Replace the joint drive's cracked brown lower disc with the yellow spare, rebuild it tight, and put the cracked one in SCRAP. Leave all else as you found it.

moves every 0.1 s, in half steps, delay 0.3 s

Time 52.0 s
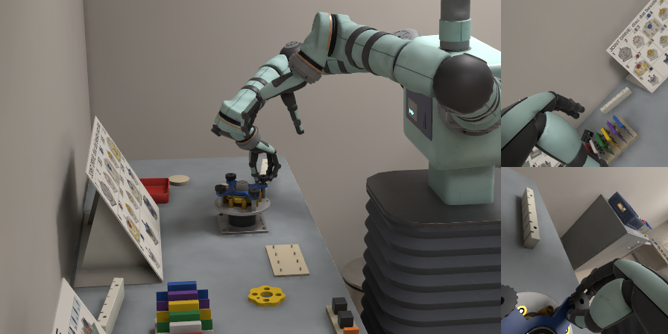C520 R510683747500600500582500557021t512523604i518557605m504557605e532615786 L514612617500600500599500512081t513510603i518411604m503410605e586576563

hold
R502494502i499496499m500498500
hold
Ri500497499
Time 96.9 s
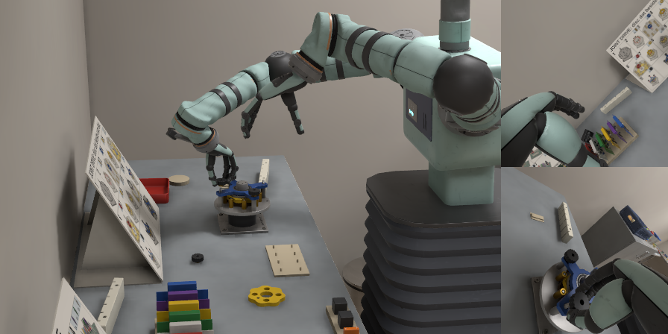C520 R484678732500600500574500567021t512523604i518555605m503556605e522615758 L514612617499600500599500512081t513510603i518411604m503410605e586576563

hold
R502496498500510500500
R502494494500526500500
R500494490500546500500
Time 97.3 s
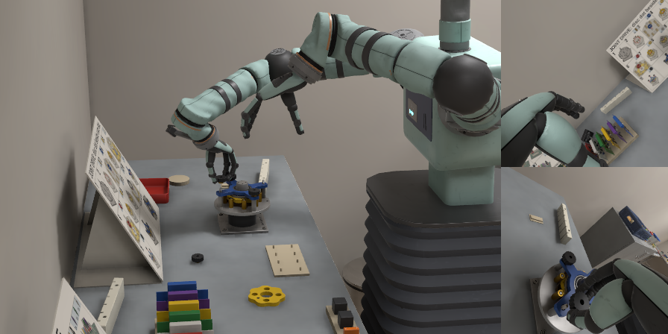C520 R484678732500600500574500567021t512523604i518556605m503556605e522615758 L514612617500600500599500512081t513510603i518411604m503410605e586576563

R498496484500570500500
R498496480500584500500
R500498480500590500500e502516500
R500498480500590500500e508528520
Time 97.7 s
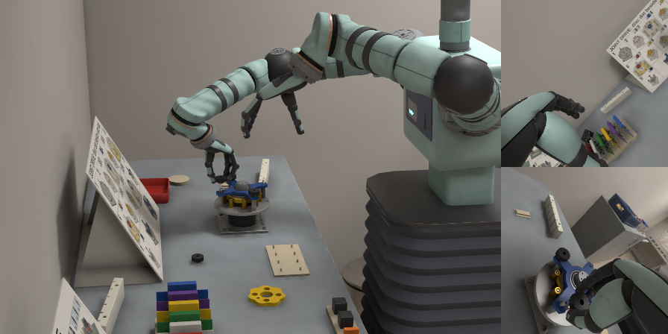C520 R484678730500600500589500545021t513522604i518556606m503556605e521614755 L514612617500600500599500512081t513510603i518411604m503410605e586576563

R500498482500590500500e511534536
R500500482498590502500e515538554
R500504482498590502500e522536564
R498508482498590500500e524526565
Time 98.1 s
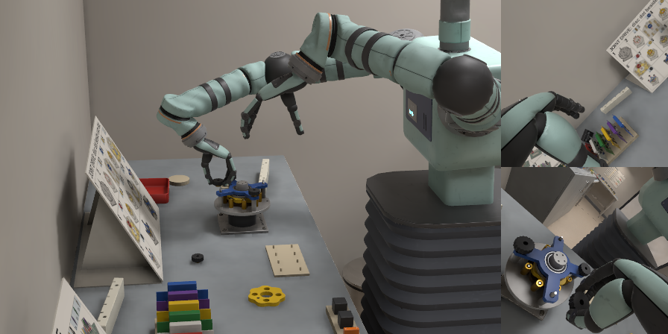C520 R483678724500600501598500479021t513522604i518556606m503556605e523619759 L514612617500600500599500512081t513510603i518411604m503410605e586576563

R498516480498592500500
R498524480498592502500
R498526480498590502500
R500528480498590502500
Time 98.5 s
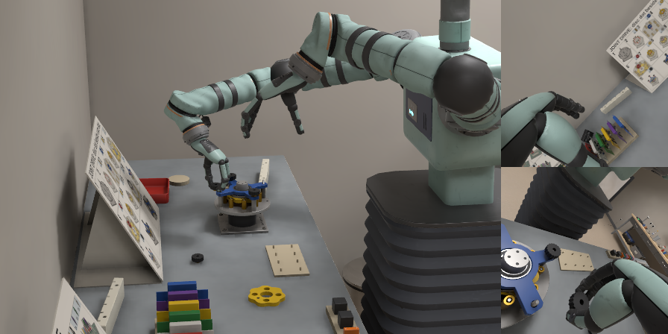C520 R482681719501600501554500416021t513522604i518556606m503556605e528625773 L514612617500600500599500512081t513510603i518411604m503410605e586577563

R500530480500590502500
R499532478500590502500
R499530478500590504500
R501530476498590504500
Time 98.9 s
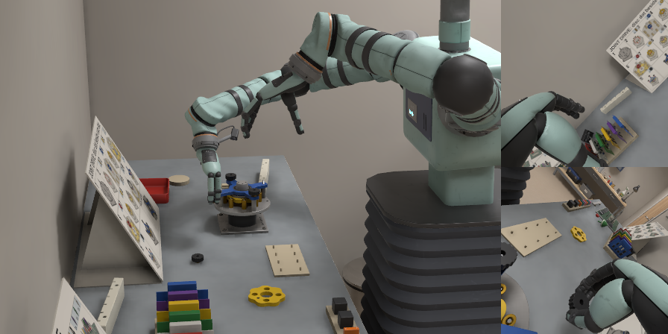C520 R481687715501600501496501400021t513522604i518556606m503556605e534628784 L514612617500600500599500512081t513510603i518411604m503410605e586576563

R503528474498588502500
R501528474500590502500
R497528476500592504500
R495528478500590506500
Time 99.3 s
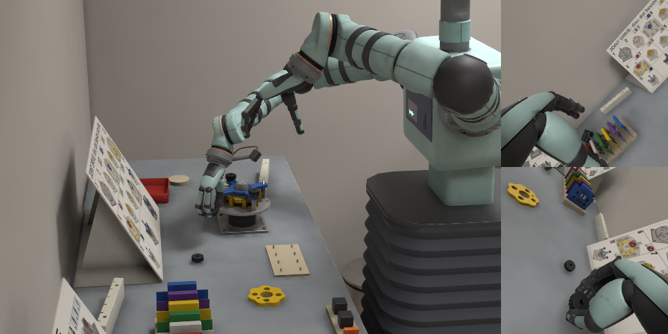C520 R480694710502600501433502425021t513522604i518556606m503556605e535629784 L514612617500600500599500512081t513510603i518411604m503410605e586576563

R498530480502584504500
R500532484502564504500
R502532492502532504500
R502528498
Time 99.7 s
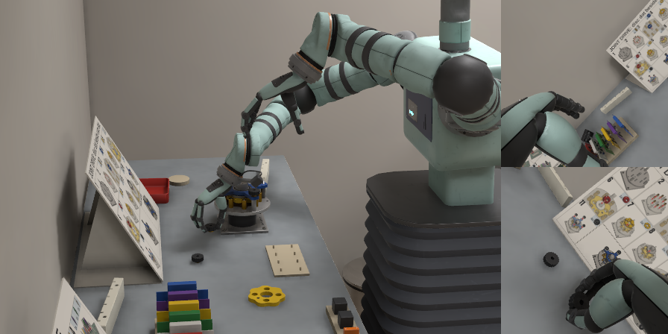C520 R479702705502600499401502484021t513522604i518556605m503556605e536644772 L514612617500600500599500512081t513510603i518411604m503410605e585576563

R502520502
R502512502500500502500
hold
hold
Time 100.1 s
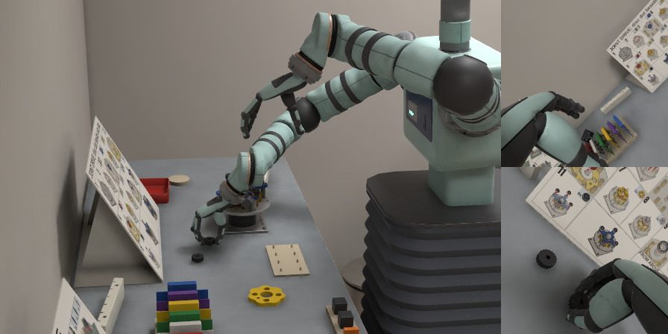C520 R479709704501600500400501506021t513522604i518556605m503556605e537649767 L514612617500600500599500512081t513510603i518411604m503410605e586576563

Rt501507498i499494498m501499499
Rt500503500i500498500m500499500
R502496502t500499500i500501500m500501500
Rt500499500i500501500m500501500
Rt500498500i500502500m500502500
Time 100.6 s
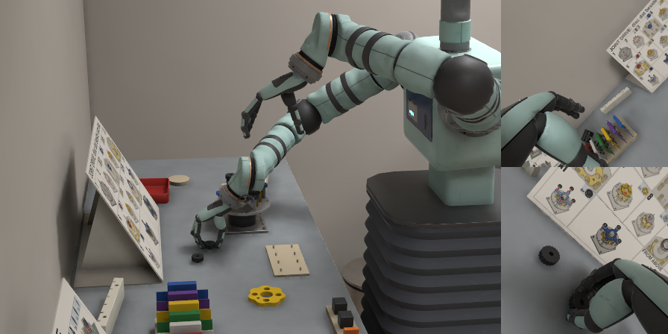C520 R479710703500600500400500506022t513522605i518556606m503557605e538649767 L514612617500600500599500512081t513510603i518411604m503410605e586577563

Rt500498500i500502500m500502500
Rt500495500i500507500m500506500
Rt500494500
Ri499505500
hold
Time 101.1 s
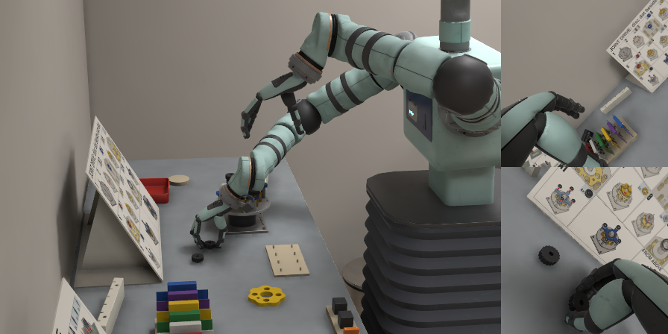C520 R479710704500600500400500506029t512518605i519560606m503560605e538649767 L514612617500600500599500512081t513510603i518411604m503410605e586576563

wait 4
R502496502
R502484502
R502468504e492484506
R504452514500504500500e492478516
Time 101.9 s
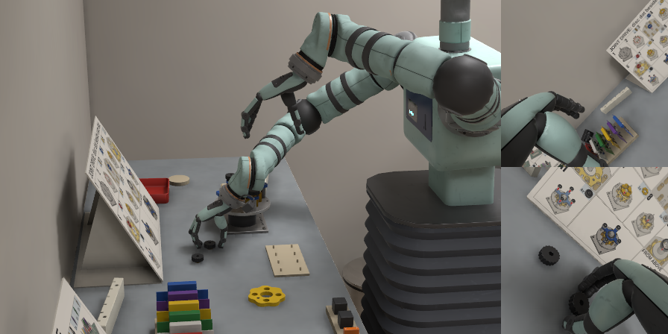C520 R479710704500600500400500506038t512514605i518565606m503564605e538649767 L514612617500600500599500512081t513510603i518411604m503410605e586576563

R509438528500510500500e497478528
R511426544500514500500e499476540
R513418558500518500500e501470548
R516416566500520498500
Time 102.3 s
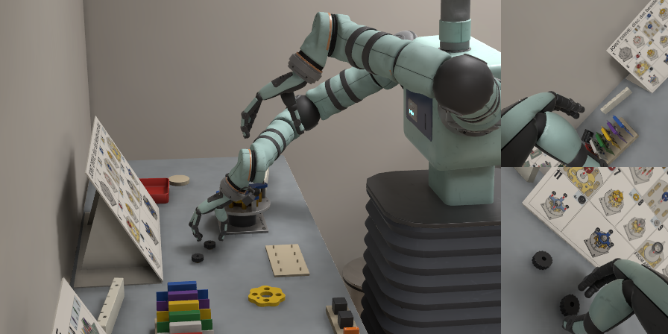C520 R479702706500600500400500508038t512514605i518565606m503564605e537645771 L514612617500600500599500512081t513510603i518411604m503410605e586576563

R516420570502522498500
R518438580502526500500
R520458590500530500500
R522478597500532498500
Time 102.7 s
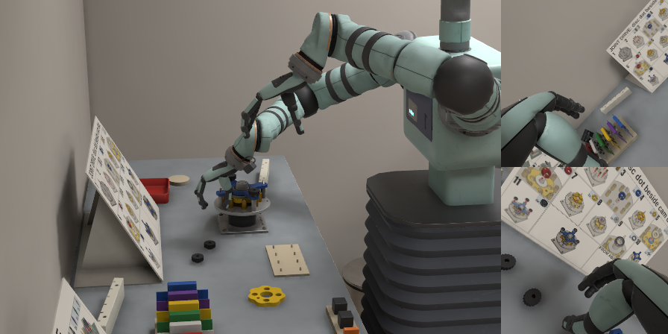C520 R482685718500600499402500522038t512514605i518565606m503564605e538638783 L514612617500600500599500512081t513510603i518411604m503410605e586576563

R520490600502532498500
R518496590502528498500
R518498576502524500500
R513498552500518500500
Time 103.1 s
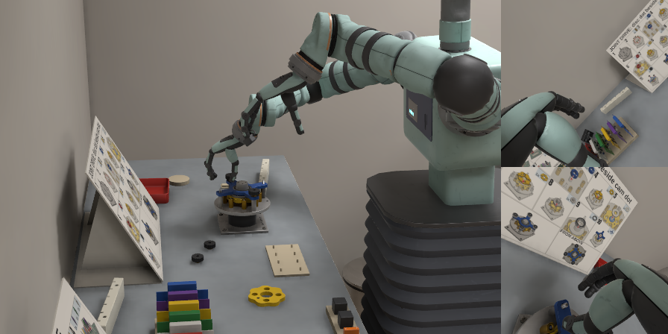C520 R487677738500600499409500542038t512514605i518565606m503564605e545633796 L514612617500600500599500512081t513510603i518411604m503410605e586576563

R509498532500510500500
R504498516502506500500
hold
hold
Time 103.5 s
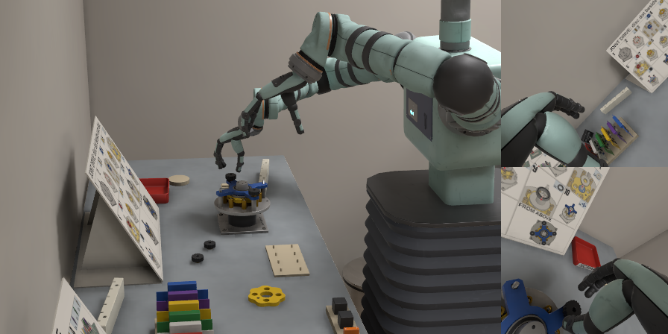C520 R490677752500600499417500556038t512514605i518565606m503564605e551630802 L514612617500600500599500512081t513510603i518411604m503410605e585576563

R502506498t500503500i500497500m501498501
R502514498t501505499i500496499m501499500
R502520498t500502500i500498500m500499500
R504522500m500499500
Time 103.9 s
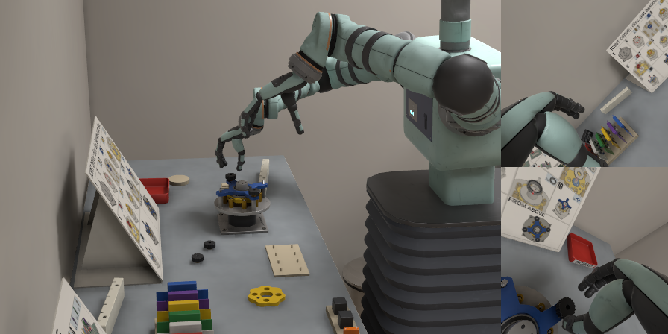C520 R490678753500600500418500557038t512514605i518565606m503564605e551631802 L514612617500600500599500512081t513510603i518411604m503410605e585576563

R504518500
R502514500
hold
R502500500
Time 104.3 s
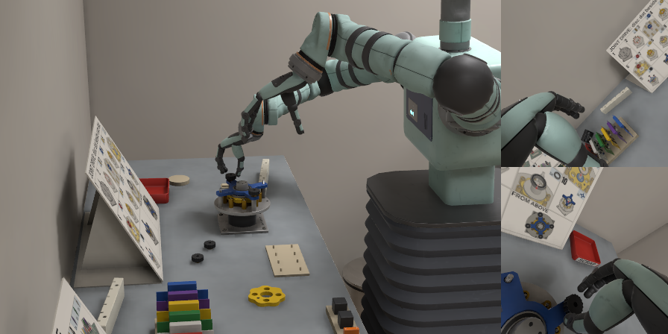C520 R490683753500600500418500557033t513516604i518562606m504562605e551633801 L514612617500600500599500512081t513510603i518411604m503410605e585576563

hold
hold
Rt500503500i500496500m500497500
R502496500500498500500t500505500i500494500m500495500
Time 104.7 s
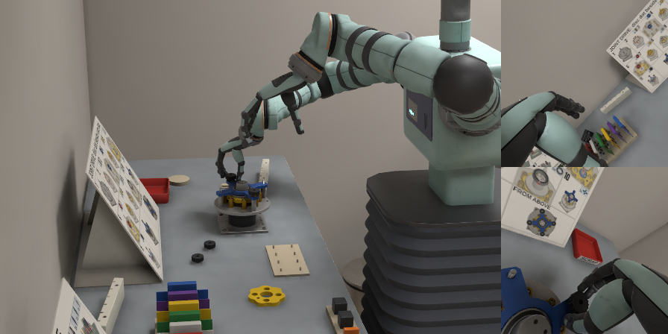C520 R490684752500600500418500557033t513516604i518562606m504562605e551634801 L514612617500600500599500512081t513510603i518411604m503410605e585576563

R502496500500494500500t500505500i500494500m500495500
R502498500500490500500t500505500i500495500m500495500
R502498500500476500500t500501500i500497499m500499500
R502498502498458500500t502520494i500485495m500494498
R504498502498430500500t504536482i499474488m500488494e531460539
R504496500500406500500t505541477i499471486m500486493
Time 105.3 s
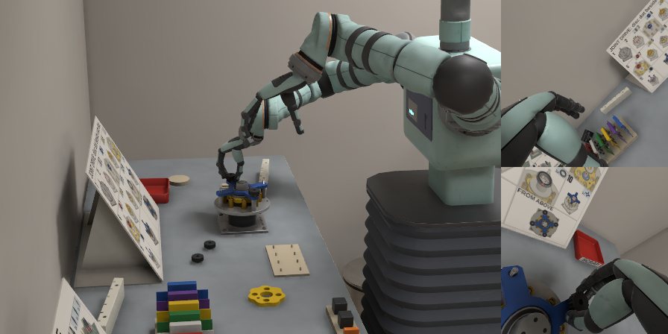C520 R490684752500600500414500552023t513521605i518557606m504557606e553633803 L514612617500600500599500512081t513510603i518411604m503410605e585576563

R502496502500396500500t504537480i498473487m501487494
R502496502498396500500t504536482i498473488m501487495
R502496502498400500500t503532485i499476490m502488496
R500496502498406500500t502527489i498480493m501490497
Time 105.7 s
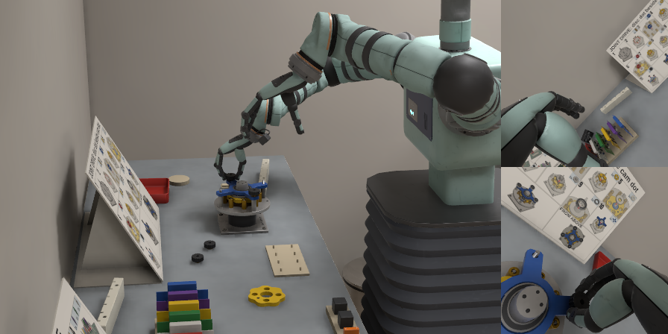C520 R490685752501600501400501497019t513524604i518555605m502555604e560623811 L514612617500600500599500512081t513510603i518411604m503410605e586576563

R498496504500408500500t501520493i499485495m501493498
R498496504500408500500t500514496i500488497m501495499
R498496502498404500500t498508498i500491498m501497499
R498496500496398500500t497506498i500493498m501498499
